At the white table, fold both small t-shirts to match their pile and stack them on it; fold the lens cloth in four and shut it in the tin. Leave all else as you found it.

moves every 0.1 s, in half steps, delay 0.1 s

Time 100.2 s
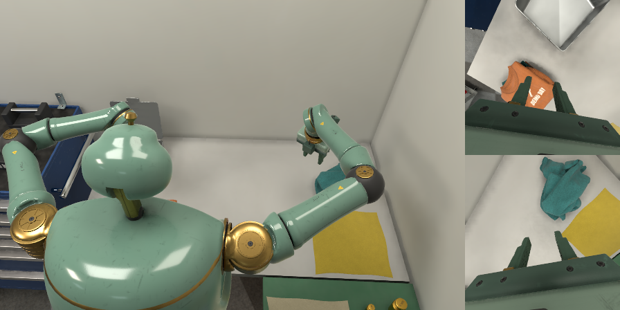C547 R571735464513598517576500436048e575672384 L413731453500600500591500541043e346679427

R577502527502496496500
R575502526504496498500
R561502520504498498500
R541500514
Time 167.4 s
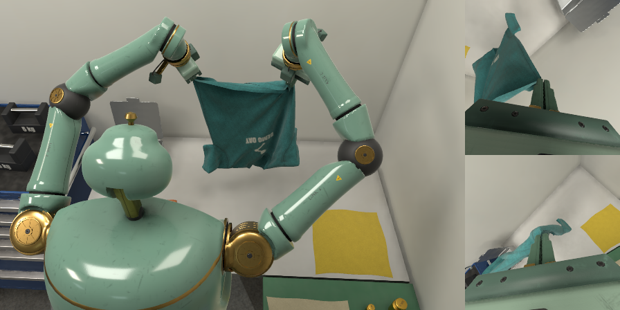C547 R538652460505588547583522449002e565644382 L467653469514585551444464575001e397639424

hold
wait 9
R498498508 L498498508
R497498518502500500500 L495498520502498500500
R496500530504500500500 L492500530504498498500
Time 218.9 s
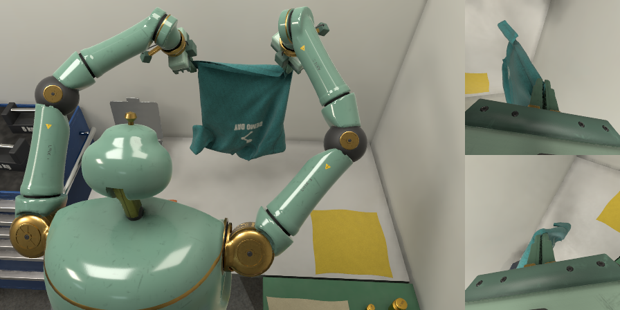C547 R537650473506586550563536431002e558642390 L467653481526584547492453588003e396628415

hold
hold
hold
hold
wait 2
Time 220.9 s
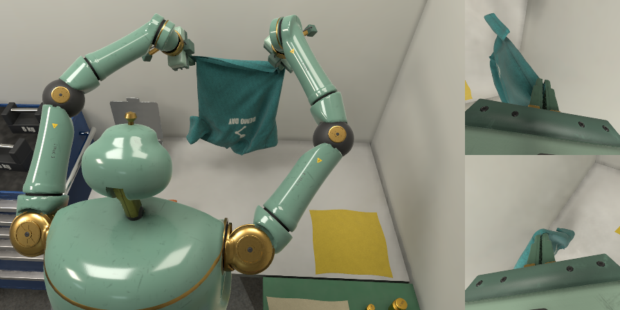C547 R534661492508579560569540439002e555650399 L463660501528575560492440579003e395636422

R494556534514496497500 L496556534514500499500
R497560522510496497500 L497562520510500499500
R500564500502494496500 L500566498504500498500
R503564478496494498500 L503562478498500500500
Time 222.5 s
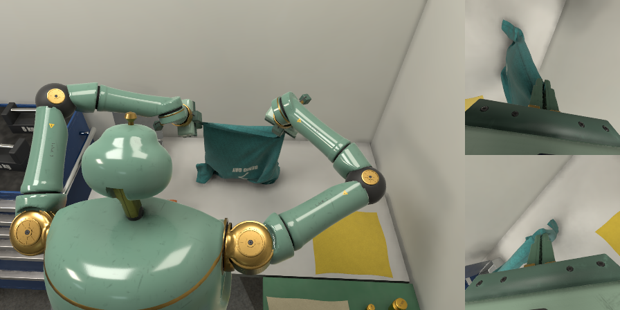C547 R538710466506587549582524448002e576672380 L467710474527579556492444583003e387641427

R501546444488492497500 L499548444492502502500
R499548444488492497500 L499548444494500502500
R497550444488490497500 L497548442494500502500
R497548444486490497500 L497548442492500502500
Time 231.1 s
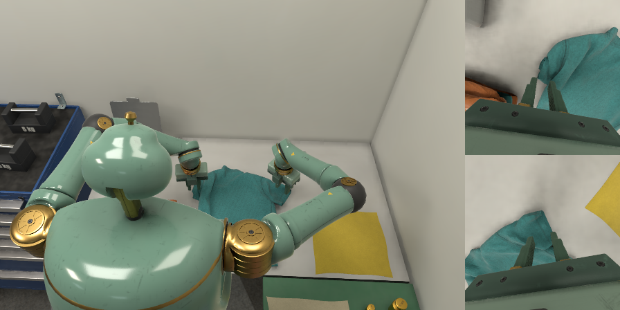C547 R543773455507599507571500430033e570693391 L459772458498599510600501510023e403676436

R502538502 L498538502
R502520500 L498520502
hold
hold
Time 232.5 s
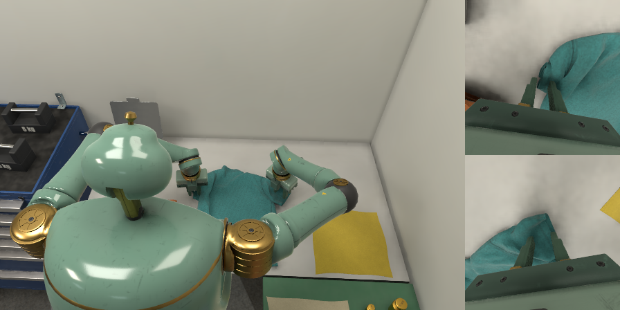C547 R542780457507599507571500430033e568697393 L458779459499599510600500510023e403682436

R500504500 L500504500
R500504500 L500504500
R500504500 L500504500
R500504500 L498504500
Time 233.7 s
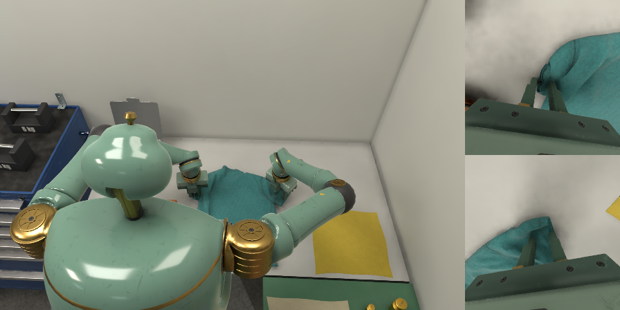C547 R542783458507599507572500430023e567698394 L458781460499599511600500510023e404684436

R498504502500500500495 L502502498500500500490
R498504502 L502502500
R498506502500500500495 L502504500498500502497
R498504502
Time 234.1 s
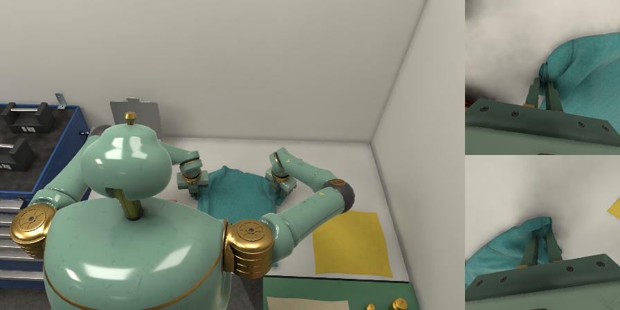C547 R542783458507599507572500430013e566698395 L459781460499599510600500510010e404684436

R498504502500500500496 L502504500500500500497
R496506502
R496504502500500500497 L502504500500500500497
hold
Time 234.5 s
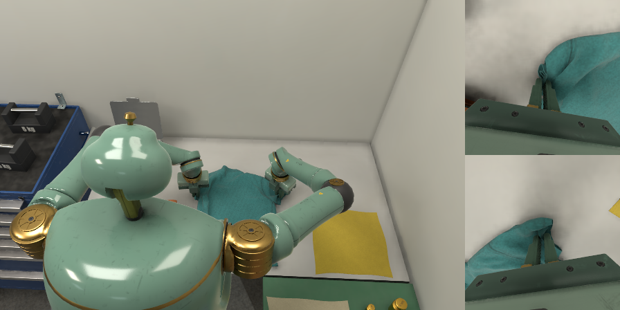C547 R541783459507599507572500430004e566699395 L459781460499599511600500510003e405684435

R498506502 L502504498
R496506504 L504504498
hold
hold
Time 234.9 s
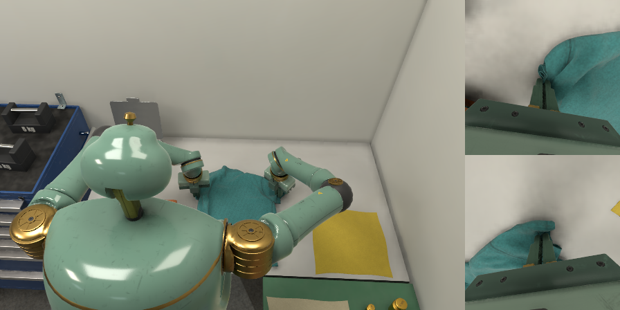C547 R541783459507599507572500430004e565699396 L460781460499599511600500510003e405685435

R500504500
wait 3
R500500500 L500500500
R502494498 L498494502
R506488498 L496488504
R508482498 L492484504
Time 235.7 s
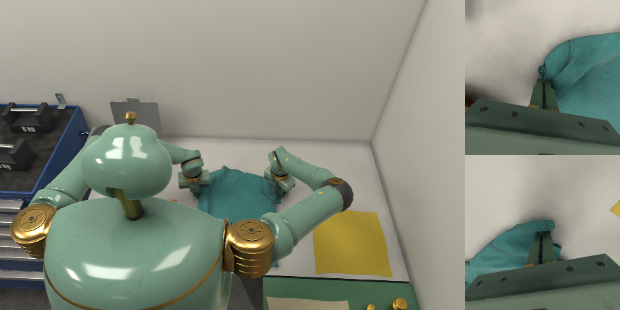C547 R541782459507599507572500430004e566698395 L459780460499599510600500510003e405683436

R510482499 L488484505
R512486499 L484488507
R514490499 L482492507
R514492497 L482494507
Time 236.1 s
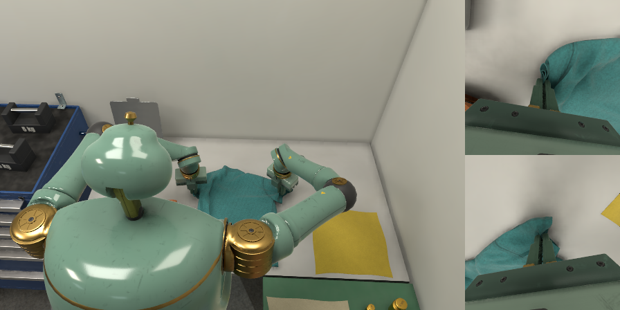C547 R544779459507599507572500430004e567696394 L456777461499599510600500510003e401681436

R516492497 L482496507
R516494497 L482496505
R514498499 L484498505
R512498499 L486498505
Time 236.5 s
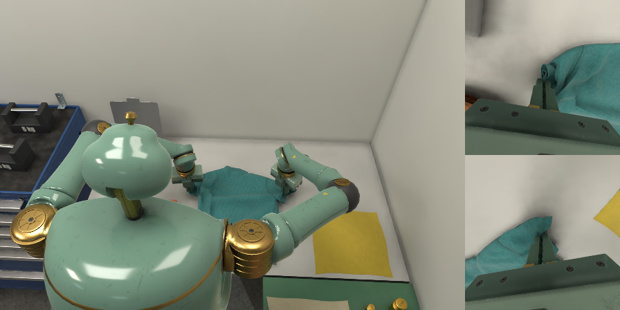C547 R547778459507599507572500430004e569695392 L452777463499599510600500510003e398680437

hold
L496498500
L498500500
hold
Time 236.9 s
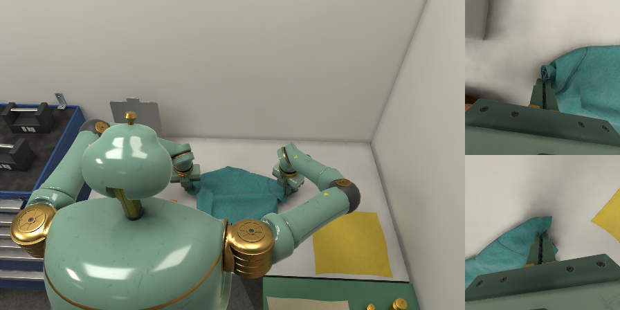C547 R548778458507599507572500430004e569695392 L451777463499599510600500510003e397680437

hold
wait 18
R502506500
R504512500502500500507
R504516498
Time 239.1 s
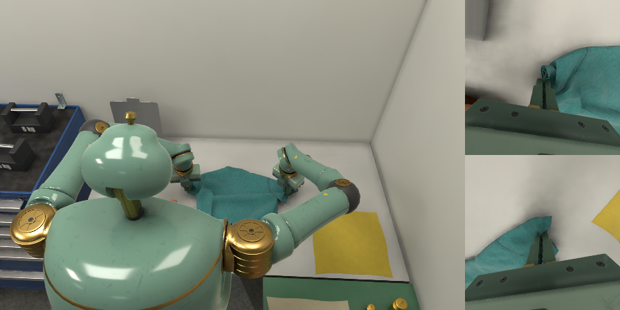C547 R548779459507599508572500430011e569696392 L451777463499599510600500510003e398680437

R506514498500500500511
R502508500
R500502500
hold
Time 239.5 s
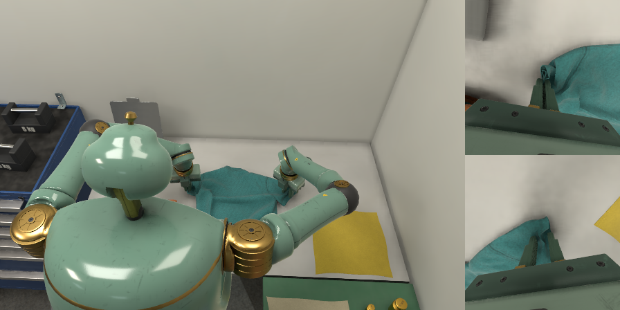C547 R549781459507599508572500430022e568697392 L451777463499599510600500510003e398680437

R502496498
R504482496
R506466494
R499444486
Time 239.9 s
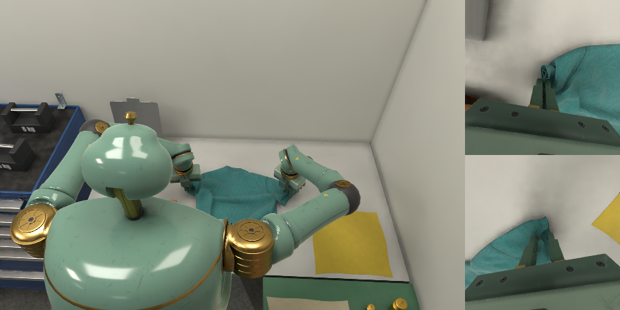C547 R550778458507599508572500430022e570695391 L451777463499599510600500510003e398680437

R485428477500498500503
R470426468498494500500
R458434461496492502500
R448438457496492502500
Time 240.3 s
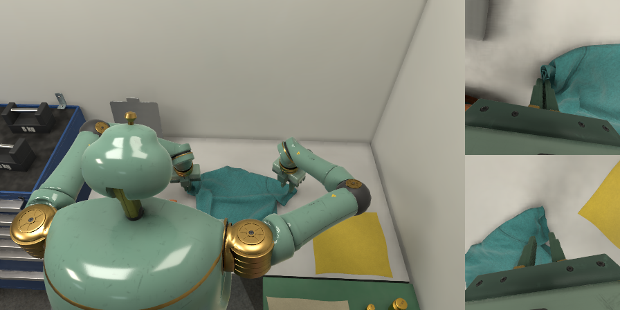C547 R544763452506600507574500433025e574688386 L451777463499599510600500510003e398680437

R443446455498492502503
R437462450496490502500
R431474448496488502500
R427484448496488504500
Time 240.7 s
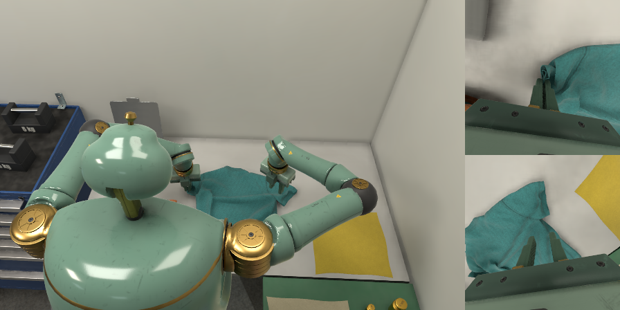C547 R531754442505600506579500438028e575685385 L451777463499599510600500510003e398680437

R427488448496488504500
R425492445496486502500
R425494447496486502503
R427496450496486502500
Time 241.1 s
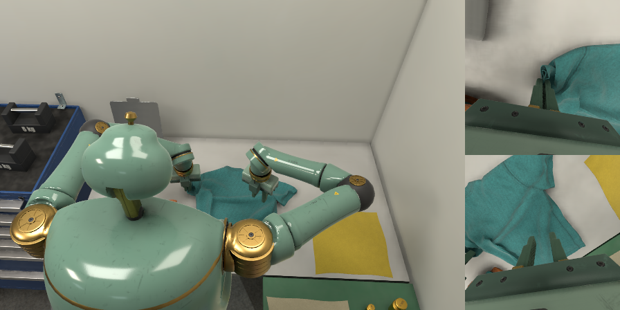C547 R515752431503600505584500446031e573685388 L451777463499599510600500510003e398680437

R425496449496486502500
R425498451496486502500
R423498451496486502500
R425498451496486502500
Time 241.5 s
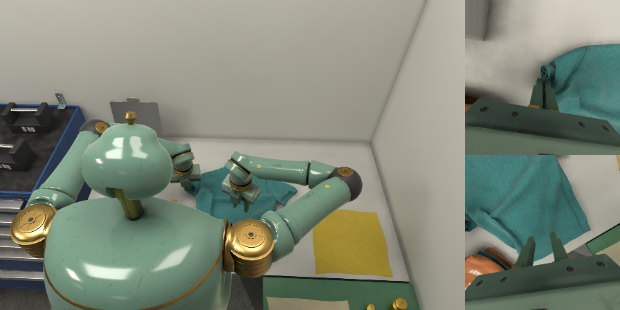C547 R498752420502600502589500455031e566686398 L451777463499599510600500510003e398680437

R429498454496486502500
R442500463498490502500
R459500474498492502500
R479498485
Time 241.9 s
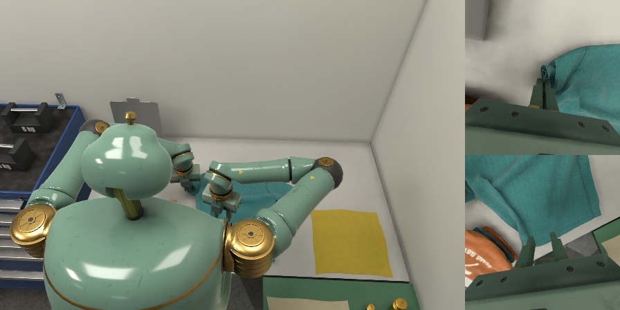C547 R486752413501600501593500463031e557688406 L451777463499599510600500510003e398680437

hold
hold
R500500500
hold
R498500500
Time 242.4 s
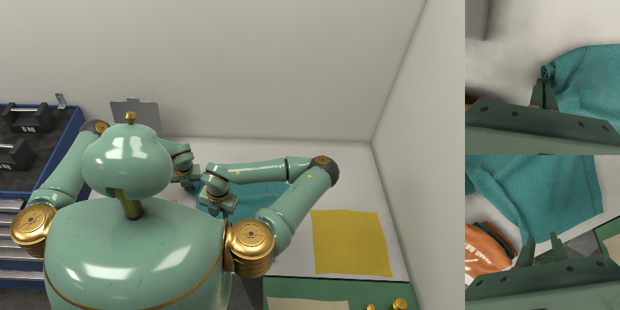C547 R485752412500600500593500463031e557688407 L451777463499599510600500510003e398680437

R498500502 L496498500 B500500498
R498500502 L494498500 B500500496
R496498502500498500500 L492498500500498500500 B500500495
R494498502500496500500 L490500499 B500500495
R492498504 L486500501500496502500 B500501493
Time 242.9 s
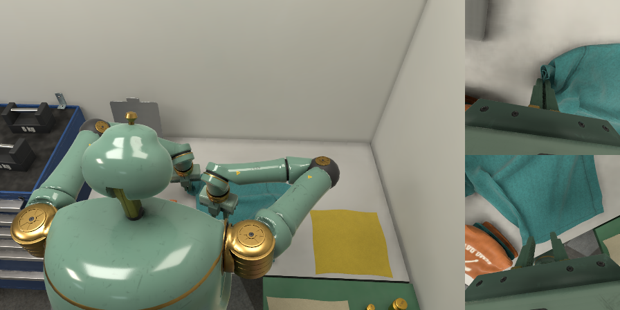C547 R485751412500600500593500463031e556688406 L451777463499599510600500509003e397680438

R492500506500496500500 L486500501 B499501491
R490500505502496500500 L484498501500496500500 B499500490
R490498505502496500500 L482498499500496500500 B500500490
R490498507500496500500 L478500501500494500500 B500501488
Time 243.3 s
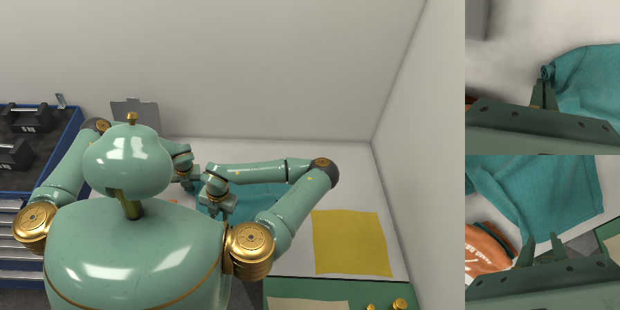C547 R485752412500600501593500463031e556688405 L451777463499599510600500510003e398679439

R487500509500494500500 L476500503500494500500 B499501487
R485500509500494500500 L476498503500494500500 B499500486
R486498507500494500500 L474498500500494500500 B500500485
R483498509500494500500 L472500500500494500500 B500501483
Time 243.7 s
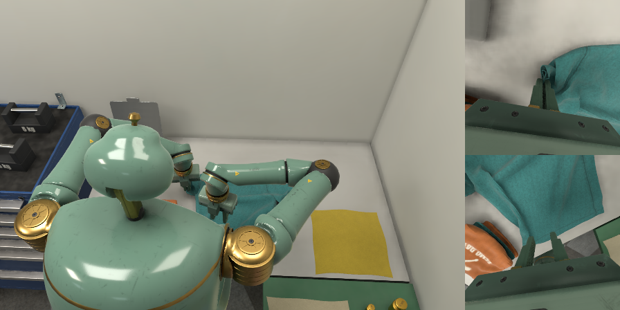C547 R485752412500600500593500463031e556688402 L451777463499599510600500510003e398678442

R481500511500492500500 L470500502500494500500 B499501482
R481500511500492500500 L468498502500492500500 B499501482
R483498509500492500500 L468498500500492502500 B499501481
R481498511500492500500 L468500502500492502500 B499501480
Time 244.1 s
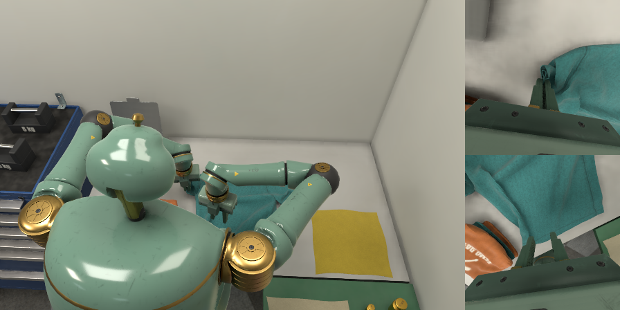C547 R485752412501600500593500464031e555688399 L451777463499599510600500510003e398676444

R479500513502492502500 L466500504500492500500 B499501479
R477500513502492502500 L464498502500492500500 B500501478
R477500513500490500500 L462498502500490500500 B500501478
R477500515500490500500 L462500504500490500500 B499501477
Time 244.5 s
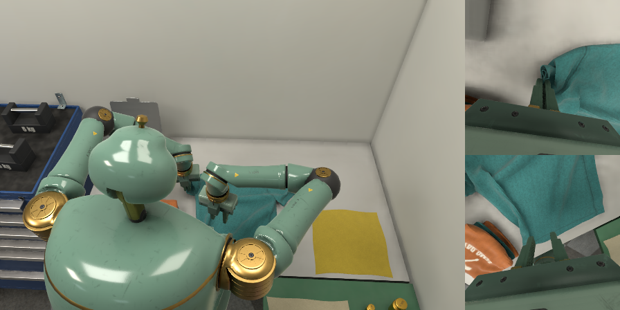C547 R484751412500600501593500464031e554687395 L451777463499599511600500510003e398675448

R477498513500492500500 L460500502500490500500 B499501477
R477498513500492500500 L460498502500490502500 B499501477
R477500515500490500500 L460498504500490502500 B499501476
R477500515500490500500 L460500504500490500500 B499501475
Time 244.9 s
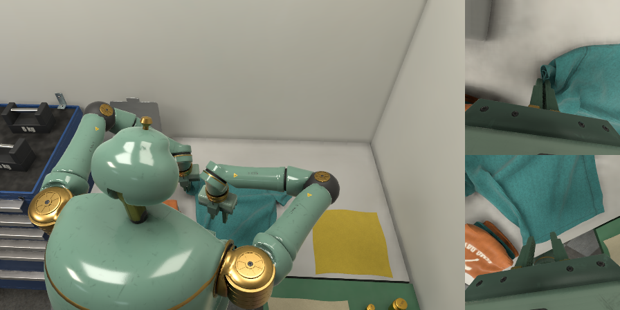C547 R484752412500600500593500463031e553687391 L451777463498599510599500510003e399674451

R477498515500490500500 L458500503500490500500 B499501475
R475498513502490500500 L458498502500492500500 B499501475
R475500515502490500500 L458498502500490500500 B499501476
R475500515500490500500 L458500502500490502500 B499501475
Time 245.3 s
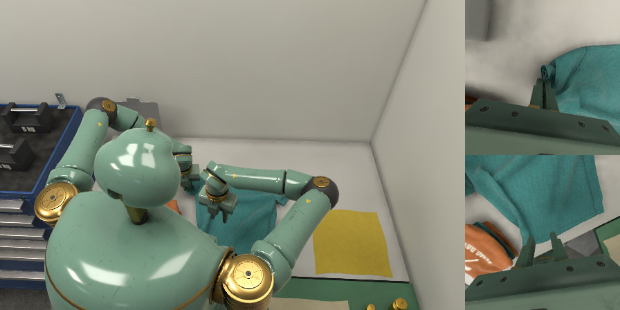C547 R484752412500600501593500464031e551686386 L451777463499599511600500510003e400672455

R475498515500490500500 L458500503500490502500 B499501475
R477498515500490500500 L458498503500490500500 B499501475
R477500515500490500500 L458498502500490500500 B499501476
R475500515500490500500 L458500503500490500500 B499501475
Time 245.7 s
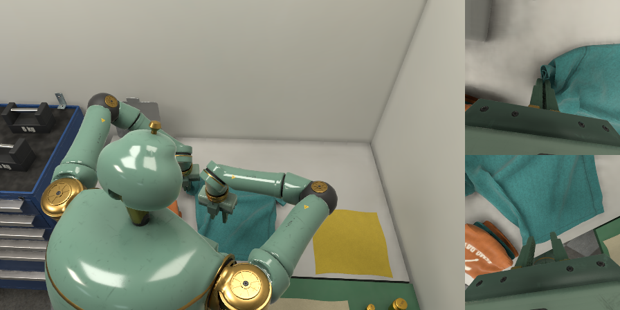C547 R485751412500600500593500464031e549686382 L451777463499599510599500510003e401671458

R475500513500490500500 L460500504500490500500e470492500 B499501475
R477498513502490502500 L460498502500490502500e470492500 B499501476
R479498513502492502500 L462498502500492502500e470494500 B500501477
R479498515500492500500 L460498502500490500500e472494498 B500501477
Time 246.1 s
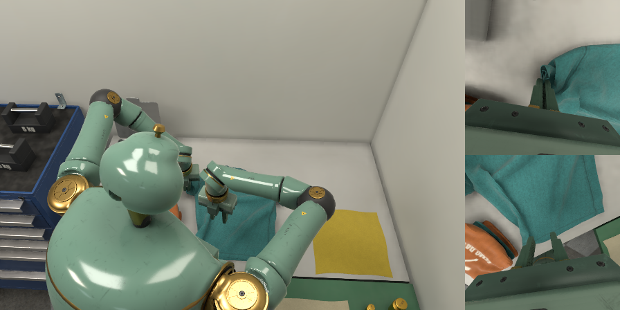C547 R485751412500600501593500464031e548686377 L451777463498599510599501510003e402670461

R477500515500490500500e477502515 L462500504500490500500e468496500 B499501478
R477500511500490500500e481506515 L464500502500492500500e464504500 B499501479
R479500511500492500500 L464500502500492500500e458510502 B499501479
R481498513502494500500 L468498504500492500500e462504500 B499501480
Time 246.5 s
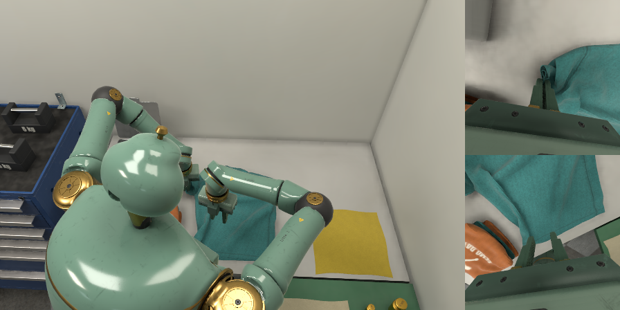C547 R484752412500600500593500464031e545686374 L451777463499599510600500510003e402670464

R481500511502492500500 L468498502500492502500e464504500 B499501481
R481498509500492500500 L468498502500492502500e464506500 B499501482
R483498509500494500500 L470500502500492500500e464508500 B500500482
R483498511500494500500 L472500502500494500500e470506498 B500500483
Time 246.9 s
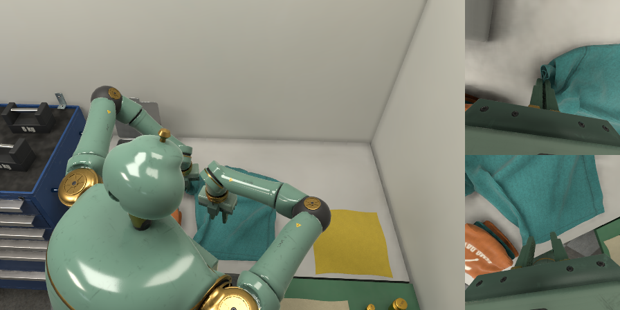C547 R484751412500600500593500464031e543686370 L451777463499599510599500510003e401672466

R485500509500494500500 L474500500502494500500e472504498 B499501485
R486500507500494500500 L476498501502494500500e474506498 B499501486
R486500507500494500500 L476500501500494500500 B500501486
R490498507500494500500 L480498503 B500500488
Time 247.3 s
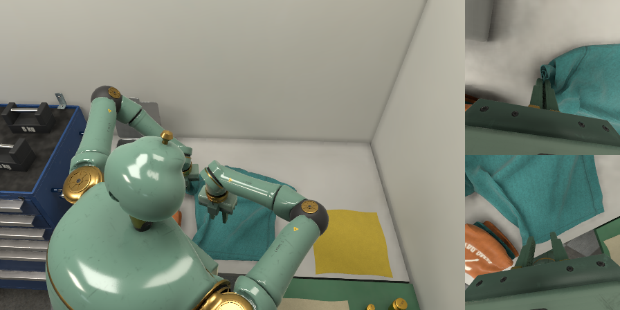C547 R484752412500600500593500464031e541686368 L451777463499599511599500510003e400673467

R492500506 L482500503500496500500 B499500489
R490500503502496500500 L484498499500496500500 B499501490
R490498503 L486498499500496500500e480506499 B500501492
R492500506500498500500 L488500503e480506499 B500500493
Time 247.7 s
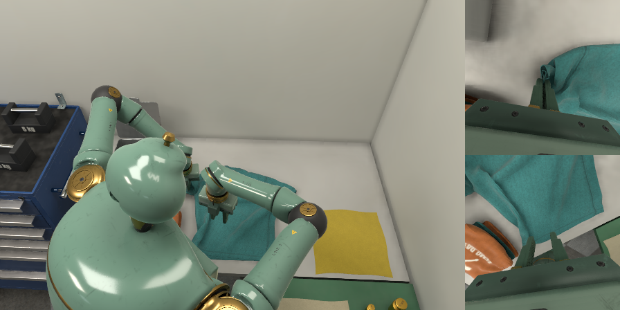C547 R484751412500600501593500464031e540686367 L451777463499599510600500510003e399673468

R496500504500498500500 L492500502500498502500e490506499 B500500494
R496498500500498500500 L492498500e492502500 B500500495
R496498502 L494498500500498500500
L496500500 B500500498
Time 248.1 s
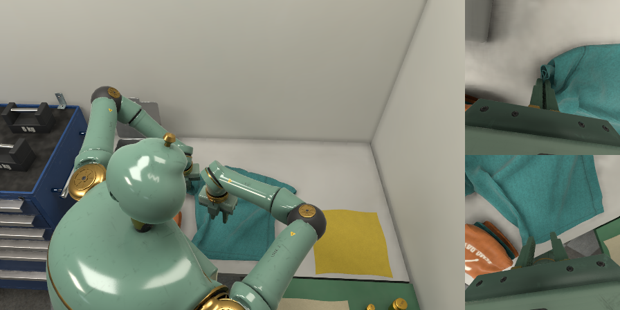C547 R485751412500600501593500463031e539685366 L451777463498599510600501510003e399674468

hold
hold
hold
hold
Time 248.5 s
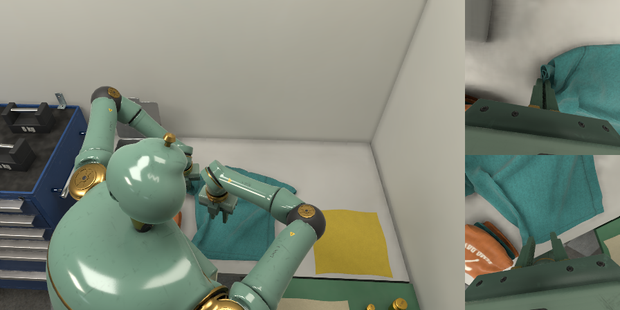C547 R485752412500600501593500463031e539686366 L451777463499599510600500510003e399674468

R482500503506492498500
R464502506512482497496
R449508509514476497500
R443514511516474497497
